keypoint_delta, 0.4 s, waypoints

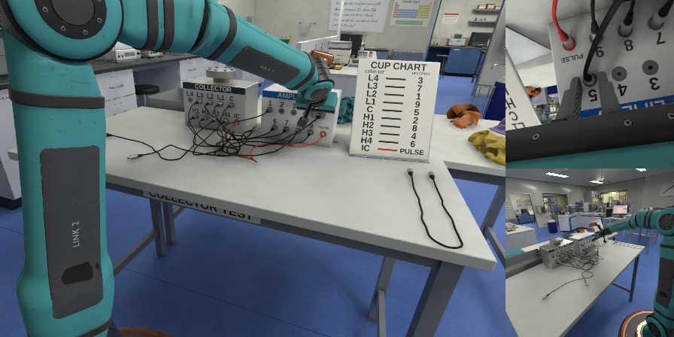R 217 249 941, 27 60 75, -94 0 34, 23. Camera 364, 1 43 90, 100 -3 0

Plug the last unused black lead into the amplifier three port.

R507476467500499501500498501
